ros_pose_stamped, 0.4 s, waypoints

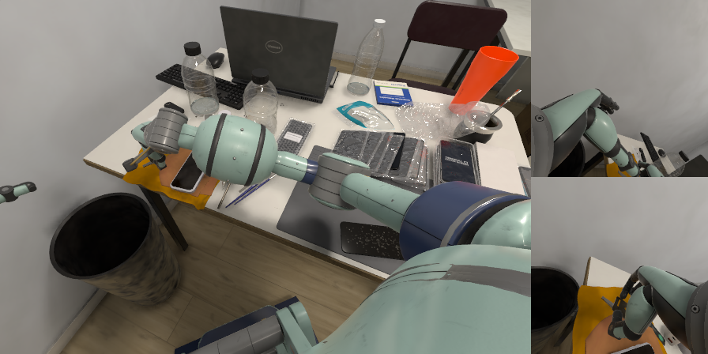R 621 72 52, 21 8 -97, 91 36 22, 15, tips 18 26 107, 18 66 108, 6 45 64, -10 42 57. L 480 255 220, 71 -68 -20, -69 -72 -1, 96, tips 15 12 123, 21 -106 124, 4 -106 125, -13 -107 122. Camera 118 -28 505, 59 -24 -77, -37 -93 0
right_pose: {position: {x: 0.6214, y: 0.0718, z: 0.0517}, orientation: {x: 0.558, y: 0.822, z: 0.092, w: 0.064}}
right_gripper: {position: 0.0145}
right_thumb: {thumb_x: 0.0181, thumb_y: 0.0260, thumb_z: 0.1068}
right_index: {index_x: 0.0176, index_y: 0.0663, index_z: 0.1084}
right_middle: {middle_x: 0.0062, middle_y: 0.0447, middle_z: 0.0644}
right_ring: {ring_x: -0.0101, ring_y: 0.0422, ring_z: 0.0575}
left_pose: {position: {x: 0.4800, y: 0.2548, z: 0.2197}, orientation: {x: 0.717, y: -0.293, z: 0.589, w: 0.232}}
left_gripper: {position: 0.0960}
left_thumb: {thumb_x: 0.0150, thumb_y: 0.0119, thumb_z: 0.1231}
left_index: {index_x: 0.0211, index_y: -0.1056, index_z: 0.1242}
left_middle: {middle_x: 0.0040, middle_y: -0.1062, middle_z: 0.1253}
left_ring: {ring_x: -0.0126, ring_y: -0.1069, ring_z: 0.1215}

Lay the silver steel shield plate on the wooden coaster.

right_pose: {position: {x: 0.6686, y: -0.0729, z: 0.0595}, orientation: {x: 0.638, y: 0.756, z: 0.129, w: 0.074}}
right_gripper: {position: 0.0000}
right_thumb: {thumb_x: 0.0179, thumb_y: 0.0297, thumb_z: 0.1050}
right_index: {index_x: 0.0184, index_y: 0.0612, index_z: 0.1064}
right_middle: {middle_x: 0.0062, middle_y: 0.0447, middle_z: 0.0643}
right_ring: {ring_x: -0.0101, ring_y: 0.0414, ring_z: 0.0579}
left_pose: {position: {x: 0.4802, y: 0.2549, z: 0.2196}, orientation: {x: 0.717, y: -0.292, z: 0.589, w: 0.232}}
